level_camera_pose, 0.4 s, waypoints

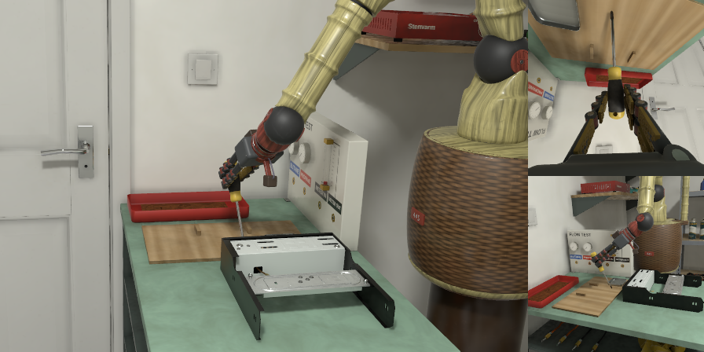R -48 444 1541, -37 62 69, -87 2 -49, 32. Camera 620, 1 27 96, 100 -5 0
R488611635463562569413502451032

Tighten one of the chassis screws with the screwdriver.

R495610625455534583412501452029
